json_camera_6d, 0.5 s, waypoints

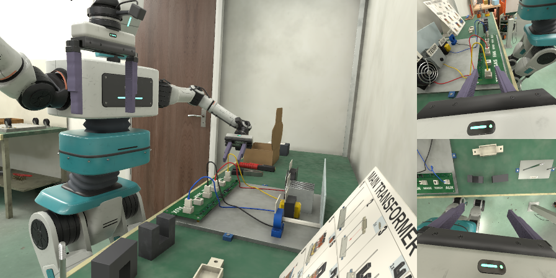R -226 -68 626, -4 99 15, -53 10 -84, 128. L 102 90 1254, -31 57 -76, -95 -10 31, 51. Base. Camera 364, 4 -99 -15
{"right": {"position": [-0.226, -0.068, 0.626], "rotation": [0.846, 0.115, -0.521, -0.532, 0.100, -0.841], "gripper": 0.128}, "left": {"position": [0.102, 0.090, 1.254], "rotation": [-0.102, -0.815, -0.570, -0.946, -0.097, 0.309], "gripper": 0.051}, "base": [0.000, 0.000, 0.000]}

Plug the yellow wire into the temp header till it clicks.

{"right": {"position": [-0.226, -0.068, 0.626], "rotation": [0.846, 0.114, -0.521, -0.532, 0.100, -0.841], "gripper": 0.128}, "left": {"position": [0.107, 0.022, 1.254], "rotation": [-0.061, -0.737, -0.673, -0.983, -0.073, 0.169], "gripper": 0.074}, "base": [0.000, 0.000, 0.000]}
